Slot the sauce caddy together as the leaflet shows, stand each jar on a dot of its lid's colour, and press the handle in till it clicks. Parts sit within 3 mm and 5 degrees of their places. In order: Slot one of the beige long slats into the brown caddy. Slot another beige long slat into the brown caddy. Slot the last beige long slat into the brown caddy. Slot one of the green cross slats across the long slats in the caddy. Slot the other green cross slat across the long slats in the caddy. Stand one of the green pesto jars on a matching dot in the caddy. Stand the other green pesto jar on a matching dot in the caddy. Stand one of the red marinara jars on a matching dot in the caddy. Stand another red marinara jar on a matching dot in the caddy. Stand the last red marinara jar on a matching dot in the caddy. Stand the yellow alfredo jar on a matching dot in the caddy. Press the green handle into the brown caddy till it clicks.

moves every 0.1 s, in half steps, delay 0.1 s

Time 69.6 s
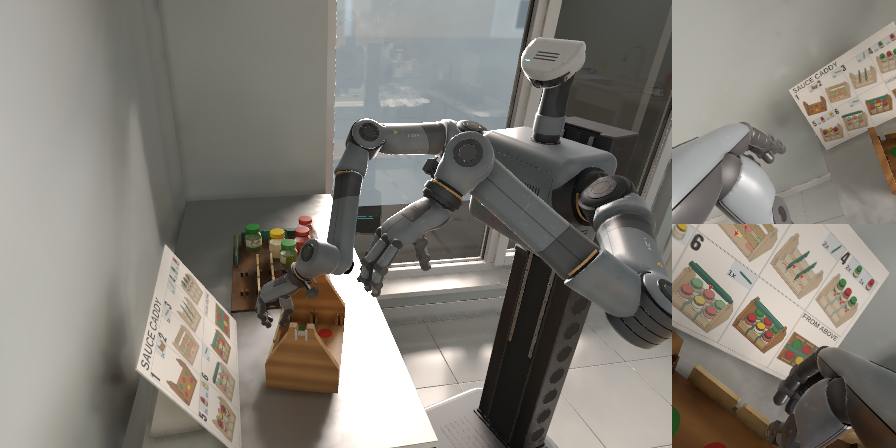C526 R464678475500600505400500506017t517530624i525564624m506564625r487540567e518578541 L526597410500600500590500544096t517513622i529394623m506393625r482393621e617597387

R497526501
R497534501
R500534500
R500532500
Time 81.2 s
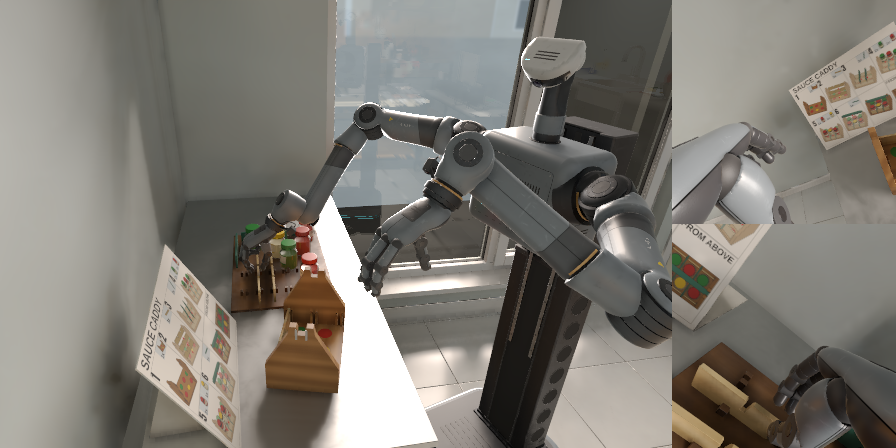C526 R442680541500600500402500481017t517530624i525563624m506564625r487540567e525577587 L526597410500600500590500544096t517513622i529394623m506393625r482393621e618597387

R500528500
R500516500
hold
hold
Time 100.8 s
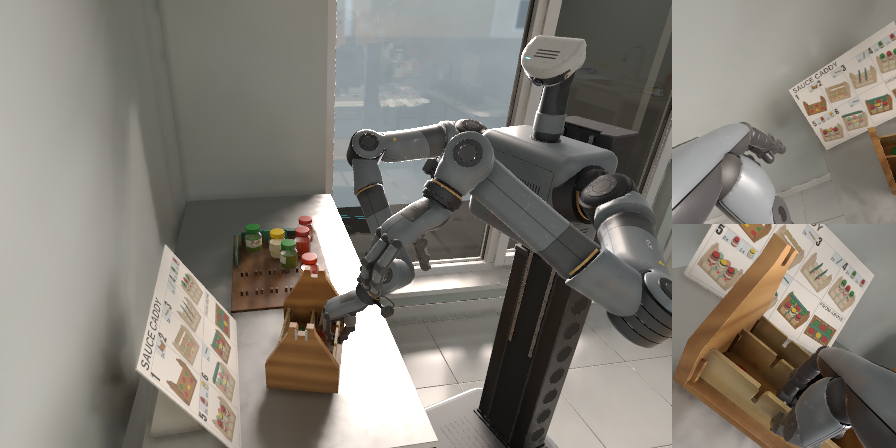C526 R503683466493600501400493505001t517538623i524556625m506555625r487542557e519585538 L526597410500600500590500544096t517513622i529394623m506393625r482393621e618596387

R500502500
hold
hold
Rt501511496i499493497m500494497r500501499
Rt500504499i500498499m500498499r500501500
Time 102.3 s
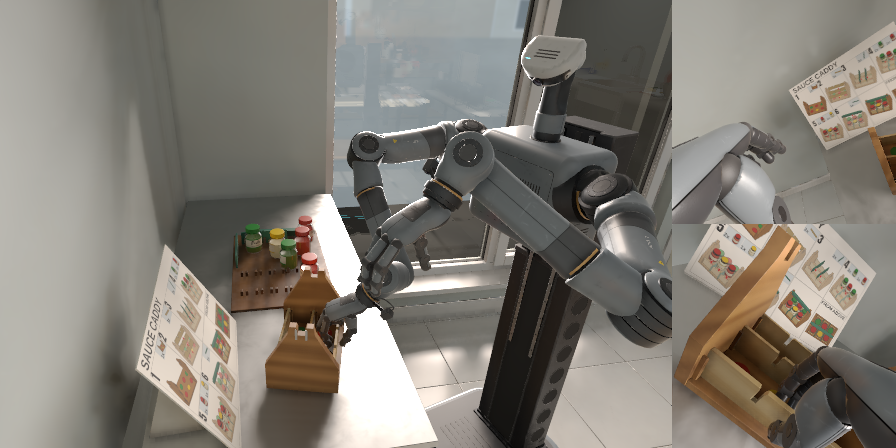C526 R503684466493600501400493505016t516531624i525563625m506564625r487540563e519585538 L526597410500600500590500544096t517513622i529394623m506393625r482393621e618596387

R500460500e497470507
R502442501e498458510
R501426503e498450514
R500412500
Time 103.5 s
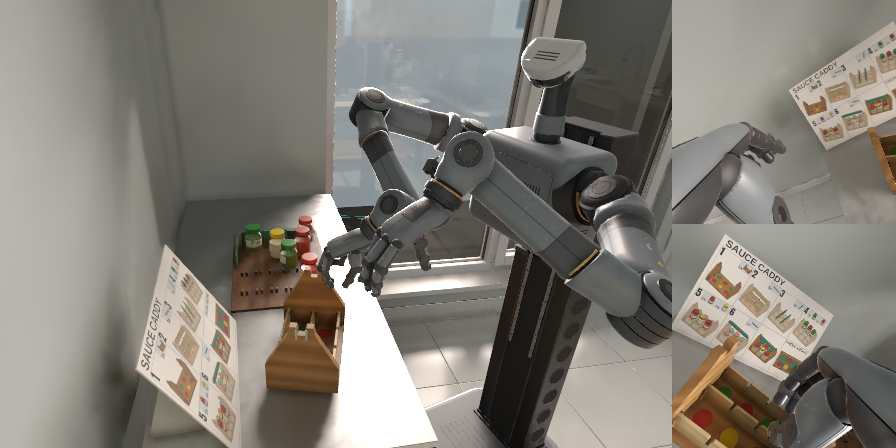C526 R503639466493600500400493504017t516530624i525563625m506564625r487541566e521559549 L526597410500600500590500544096t517513622i529394623m506393625r482393621e617597387

hold
hold
hold
Re495512507
Re488538513
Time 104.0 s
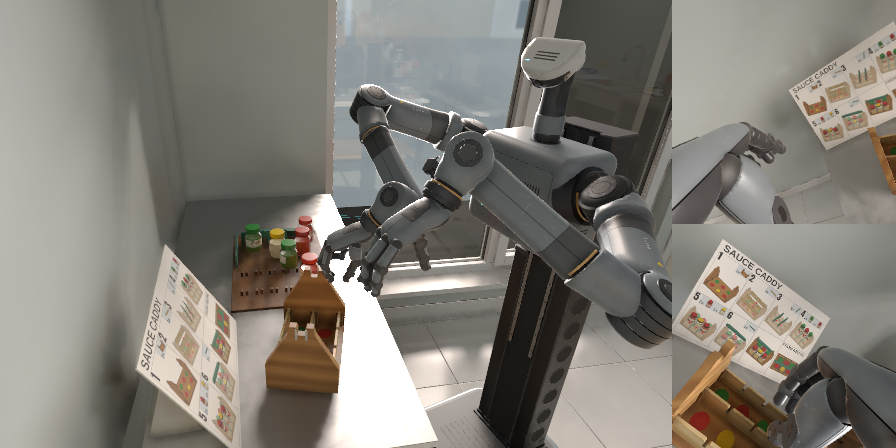C526 R503636466493600501400493504017t516530624i525563625m506564625r487541566e521557550 L526597410500600500590500544096t517513622i529394623m506393625r482393621e617597387

Re484558517
Re486564514
Re488566513
Re492568510
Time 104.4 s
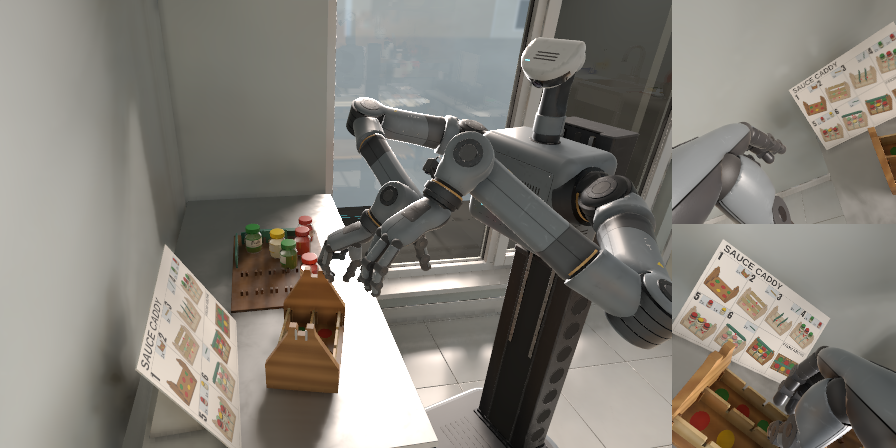C526 R503636466493600501400493504017t516530624i525563625m506564625r487541566e519568553 L526597410500600500590500544096t517513622i529394623m506393625r482393621e617597387

Re494564510
hold
hold
hold
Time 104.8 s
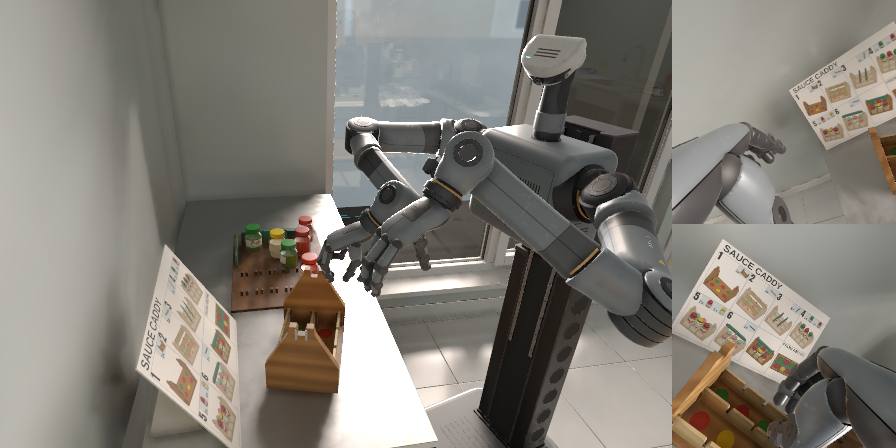C526 R503636466493600500400493504017t516530624i525563625m506564625r487541566e517579555 L526597410500600500590500544096t517513622i529394623m506393625r482393621e618596387

R500500500
hold
R497500503
R483506515503500499500
R465512527503498499500
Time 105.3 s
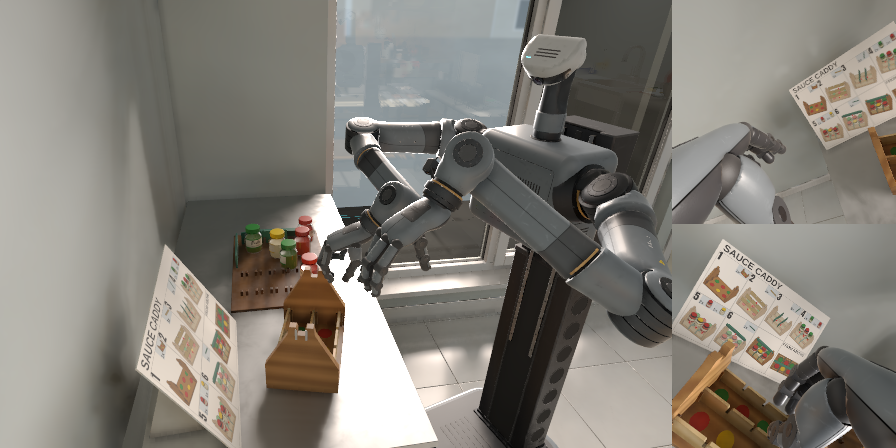C526 R503636466493600500400493504017t516530624i525563625m506564625r487541566e517579555 L526597410500600500590500544096t517513622i529394623m506393625r482393621e618596387

R444518542504496500500
R431524554507496499500
R424526560507496499500e505498552
R421528563507496499500e506494550
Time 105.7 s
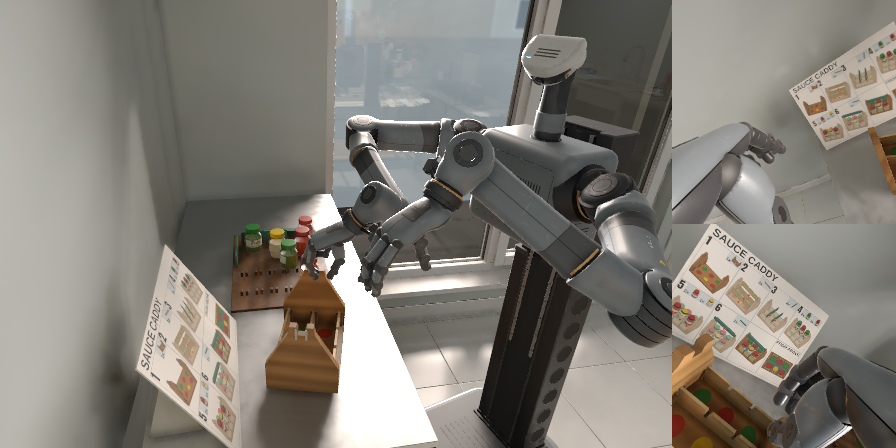C526 R492640474494600504400494502017t516530624i525563625m506564625r487541566e518580563 L526597410500600500590500544096t517513622i529394623m506393625r482393621e618596387

R419526562506494500500e509498547
R421528563506494500500e510502540
R422528566507496499500e508500538
R423526568507496499500e509498532
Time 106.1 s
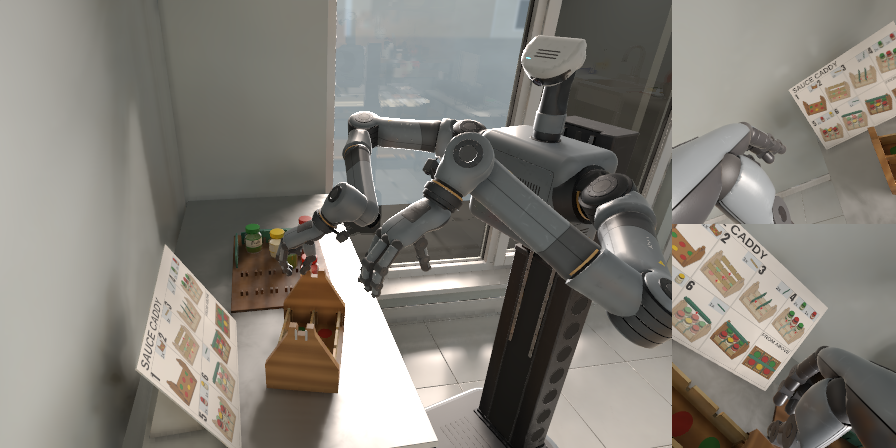C526 R474646488494599509400494498017t516530624i525563625m506564625r487541566e520580573 L526597410500600500590500544096t517513622i529394623m506393625r482393621e618596387

R427528570507494499500e509502532
R430528571506496500500e508504527
R433528575506496500500e508504527
R434528577506496500500e508502523
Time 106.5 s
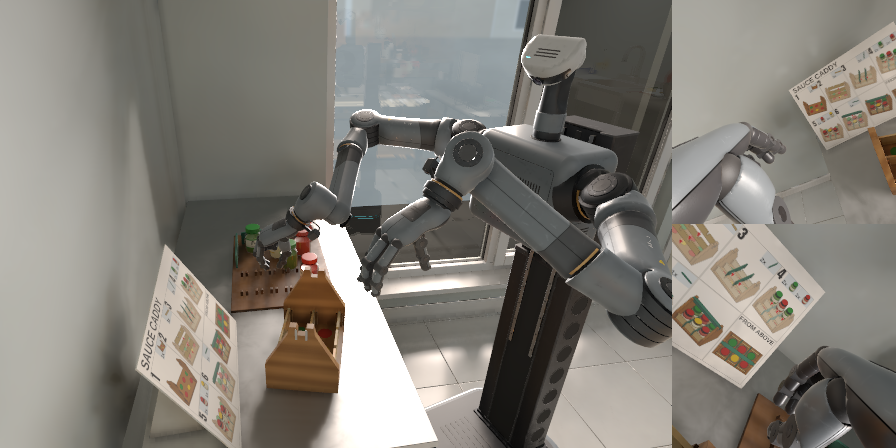C526 R458652503495599514400496494017t516530624i525563625m506564625r487541566e522580579 L526597410500600500590500544096t517513622i529394623m506393625r482393621e618596387

R438528579506494500500
R441528582508494501500
R445528583509496499500
R446528586507496499500
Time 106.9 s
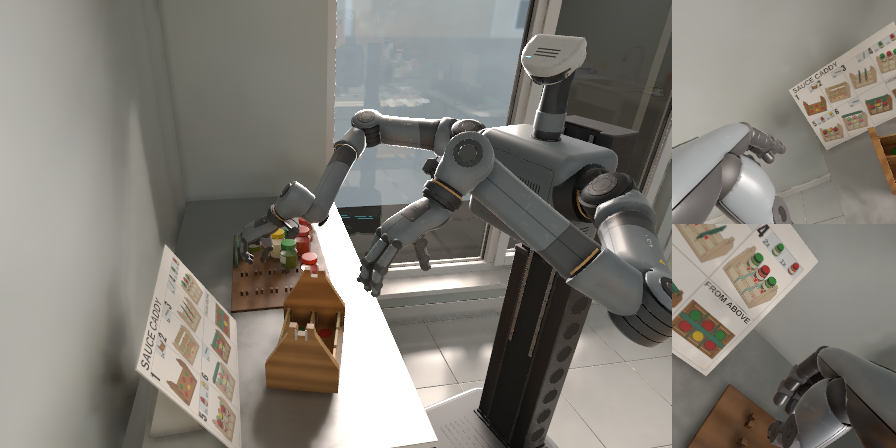C526 R445659520495598520401497490017t516530624i525563625m506564625r487541566e523581583 L526597410500600500590500544096t517513622i529394623m506393625r482393621e618596387

R450526588506496500500
R453528589506496500500e504506510
R456528592506494500500
R457526591508494501500
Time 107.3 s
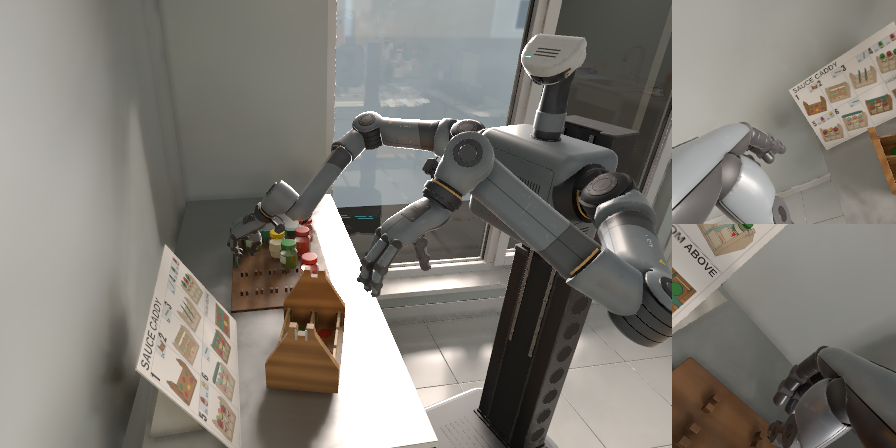C526 R434665540495597525401499487017t516530624i525563625m506564625r487541566e525583586 L526597410500600500590500544096t517513622i529394623m506393625r482393621e618596387

R459528591508496501500
R460528589506496500500
R463526586506496500500
R466522579506496500500e496516488
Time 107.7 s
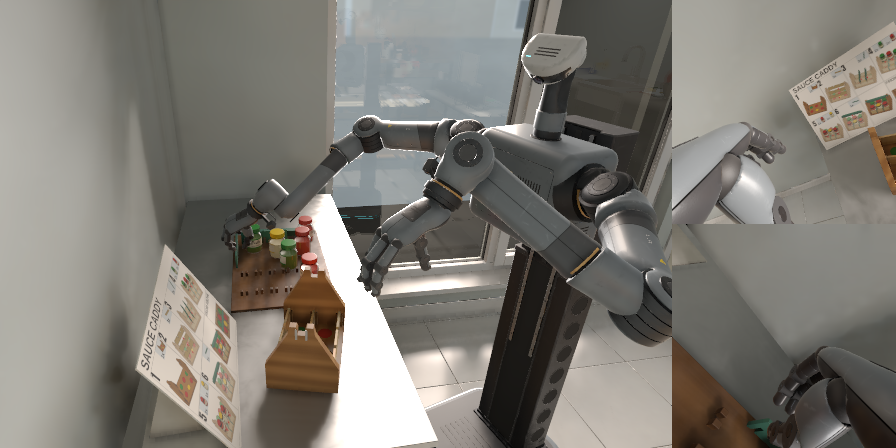C526 R424671560494595530402500483017t516530624i525563625m506564625r487541566e525587587 L526597410500600500590500544096t517513622i529394623m506393625r482393621e618596387

R473516562506496502500
R481510542504498501500
R491504522
hold
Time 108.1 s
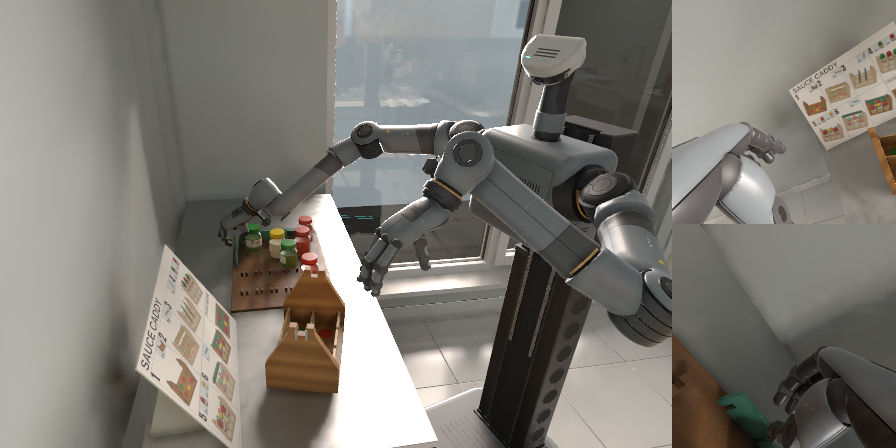C526 R418675574493594533402500480017t516530624i525563625m506564625r487541566e524590584 L526597410500600500590500544096t517513622i529394623m506393625r482393621e618596387

R500500500
hold
R500502500
R499512502
R501524503
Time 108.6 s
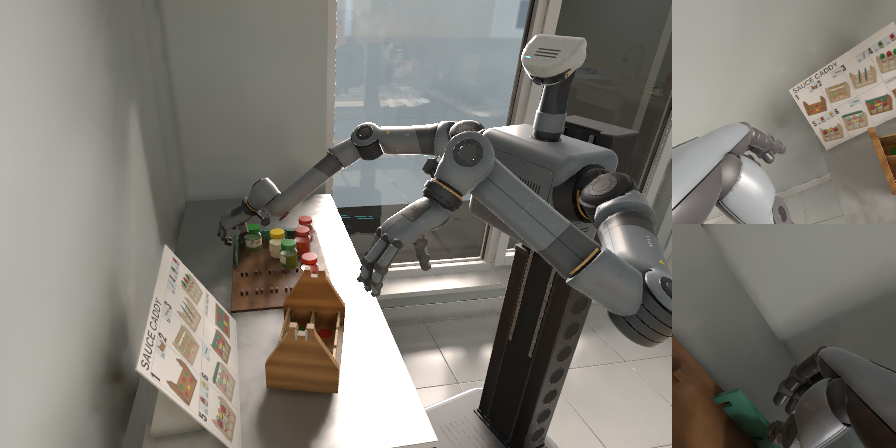C526 R418675574493594533402500480017t516530624i525563625m506564625r487541566e524591584 L526597410500600500590500544096t517513622i529394623m506393625r482393621e618596387

R502534501
R501536498
R500534500
R498528499
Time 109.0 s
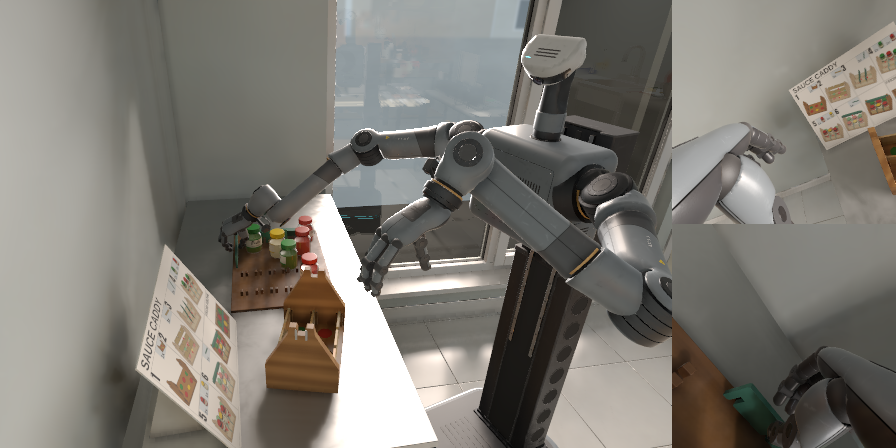C526 R418682575494594533402500480017t516530624i525563625m506564625r487541566e524596581 L526597410500600500590500544096t517513622i529394623m506393625r482393621e618596387

R498516499
hold
hold
Rt501503500i500497500m500497500
Rt501505500i500495500m500495500
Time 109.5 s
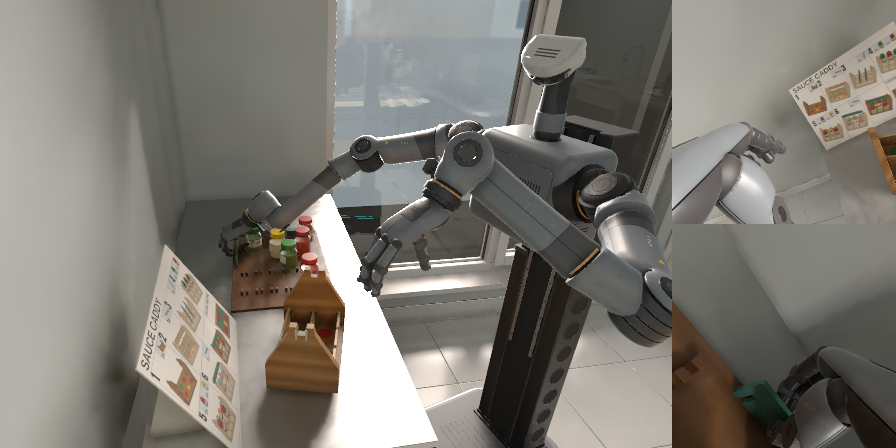C526 R418686575493594533402500480017t516530624i525563625m506564625r487541566e524599579 L526597410500600500590500544096t517513622i529394623m506393625r482393621e618596387

Rt500505500m500495500
Rt500505500i500495500m500494500
Rt500504500i500495500m500494500
Rt500505500i500495500m500494500
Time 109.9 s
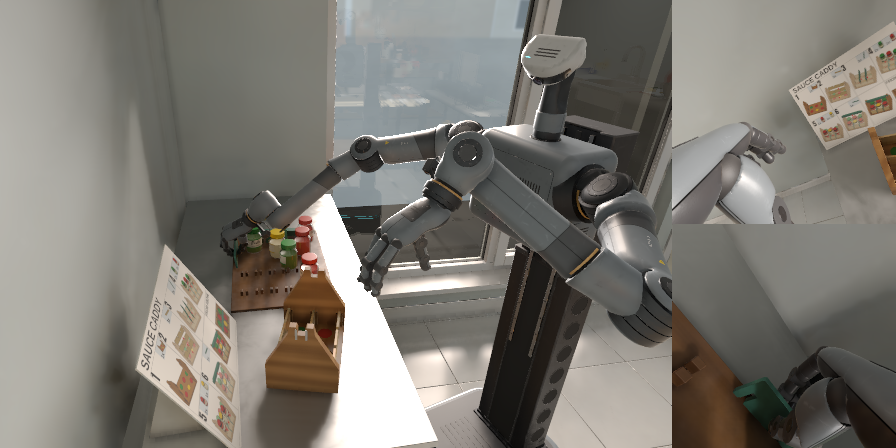C526 R418686575493594533402500480006t517536624i525558625m506558625r487541566e524599579 L526597410500600500590500544096t517513622i529394623m506393625r482393621e618596387

Rt500501500i500496500m500499500
Rt501507498i500497499m500497498
Rt502514495i500495497m500495496r500500497
Rt502518493i500493496m500492495
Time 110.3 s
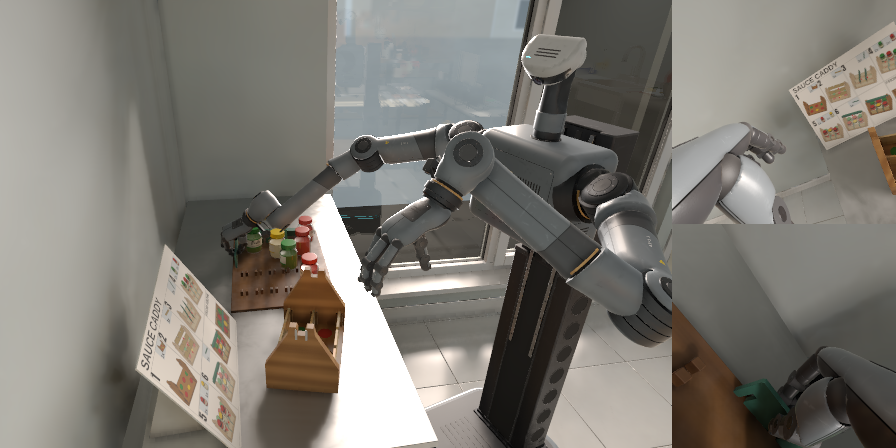C526 R418686575493594533402500480003t517535624i524555625m506555626r487541566e524599579 L526597410500600500590500544096t517513622i529394623m506393625r482393621e618596387

R502496501t502516494m500493496r500500497
R502480501t501516494i499491497m500492497r500500497
R500462500
R500444500r500500497
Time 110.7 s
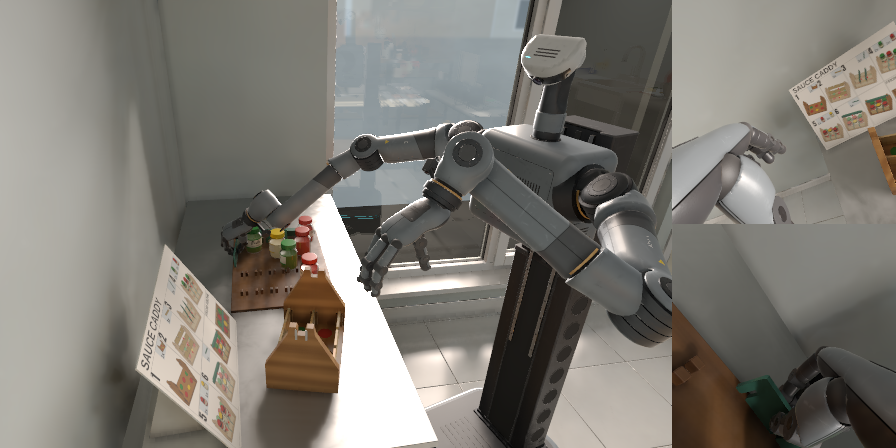C526 R418684575493594533402500480001t517538623i524556624m506555624r487541562e524598580 L526597410500600500590500544096t517513622i529394623m506393625r482393621e618596387

R504432495500498500500e503446529
R511422478500492500500m500492496r500501497
R519422458501486498500
R529440432501478498500
